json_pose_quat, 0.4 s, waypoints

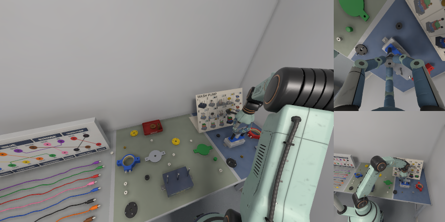R 353 -387 158, -1 0 -100, 23 -97 -1, 19, tips 0 -17 147, 16 8 146, -16 9 146. Base. Camera 52 183 700, 73 -24 -64, -32 -95 0
{"arm": {"position": [0.353, -0.387, 0.158], "rotation": [0.003, -0.993, -0.117, 0.005], "gripper": 0.019, "thumb": [0.000, -0.017, 0.147], "index": [0.016, 0.008, 0.146], "middle": [-0.016, 0.009, 0.146]}, "base": [0.000, 0.000, 0.000]}

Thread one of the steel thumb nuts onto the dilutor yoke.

{"arm": {"position": [0.353, -0.389, 0.158], "rotation": [0.002, -0.945, 0.326, 0.004], "gripper": 0.005, "thumb": [0.000, -0.007, 0.142], "index": [0.003, 0.006, 0.140], "middle": [-0.005, 0.001, 0.140]}}
